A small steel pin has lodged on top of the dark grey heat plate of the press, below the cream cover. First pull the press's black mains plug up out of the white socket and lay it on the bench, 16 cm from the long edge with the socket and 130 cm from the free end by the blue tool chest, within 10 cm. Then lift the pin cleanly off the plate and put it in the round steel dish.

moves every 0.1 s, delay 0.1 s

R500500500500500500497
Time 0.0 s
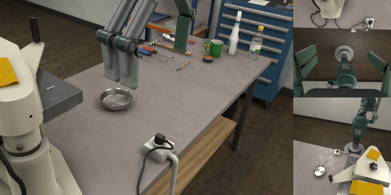C533 R504554363500600500561500579164e642456281

R500502502
R501506506500500500487
R502513512
R503520520500500500486
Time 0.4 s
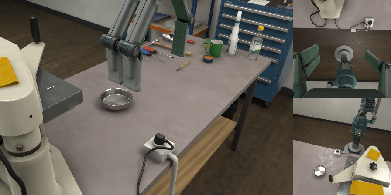C533 R504556364500600500561500579151e641456281

R504527528
R505533533500500500484
R505535535
R505536536501500499484
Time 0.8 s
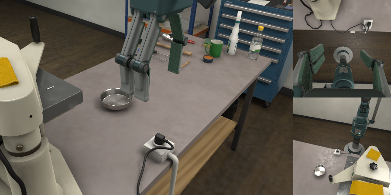C533 R506569377499600499561502579123e634456285

R506536536
R506536537502500499484
R506536536
R505536536502500500484
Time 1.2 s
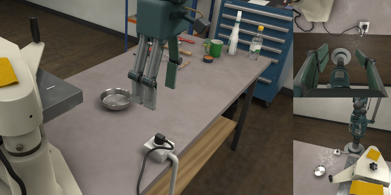C533 R509585393500600498561501579095e624456293

R505536537
R505536537502500499484
R505536536
R506536536501500499484
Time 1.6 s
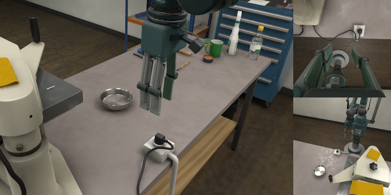C533 R512602409500600499561501579067e613458305

R506536536
R505536536502500500484
R505537534
R505539533501500499497
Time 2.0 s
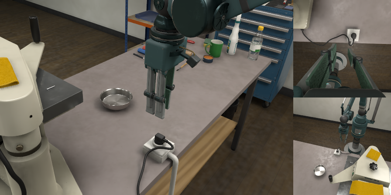C533 R515618425499600499561501579039e603462320

R504541530
R504542527
R503539523
R502534518
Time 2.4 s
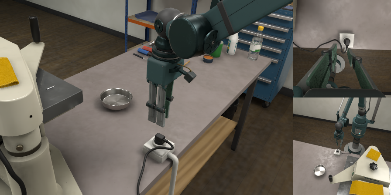C533 R517637438500600499561501579038e594469336

R502526513
R501517507
R500508503
R500502501
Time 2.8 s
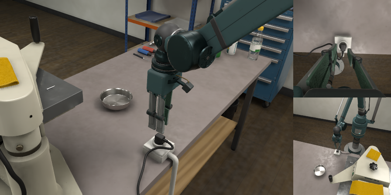C533 R518648443500600499561500579038e588474345

hold
hold
R500501500
R501504500
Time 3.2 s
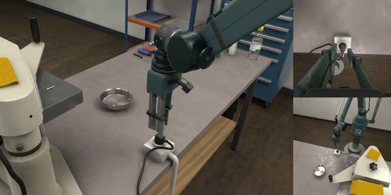C533 R518648443500600500561500579038e588474346

R501509500
R501516501
R501522501
R501522500
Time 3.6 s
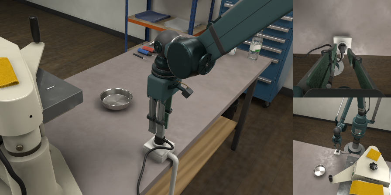C533 R518654443500600500561500579038e587476348

R501519500
R500515501
R500510500
R500505499
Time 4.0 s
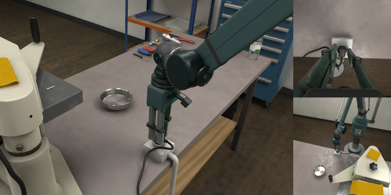C533 R519662444500600500561500579038e583479353

R500502500
hold
R500500500500500500462
hold
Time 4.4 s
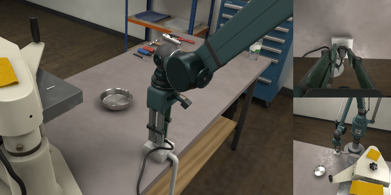C533 R519662443500600500561500579038e583480354

hold
hold
hold
hold
hold
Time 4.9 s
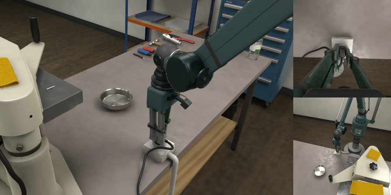C533 R519662443500600500561500579022e583480354

hold
hold
hold
R500496500
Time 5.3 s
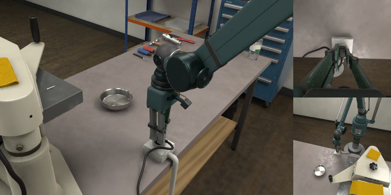C533 R519662443500600500561500579022e583480354

R500491500
R500485500
R500480500
R500478500
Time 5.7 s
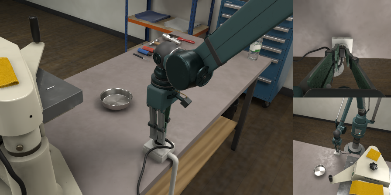C533 R519660444501600499561500579022e584479353

R500479500
R500483500
R500488500
R500494500
